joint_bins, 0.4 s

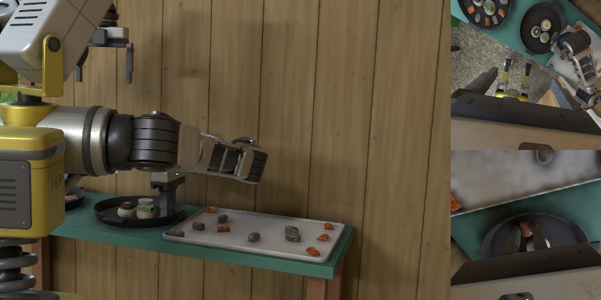R joints 72 36 -72 89 -104 96 -24, 492 -176 21, 0 0 -100, -96 28 0, 24. L joints 132 0 -92 58 128 -110 64, 402 -31 372, 0 0 -100, 0 -100 0, 110. Torso joints 338. Base. Camera -944 -415 422, 99 6 -16, 7 -100 3

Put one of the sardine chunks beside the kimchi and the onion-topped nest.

130 128 129 128 129 130 128 79 128 128 128 128 128 128 128 255 128 128 128 128
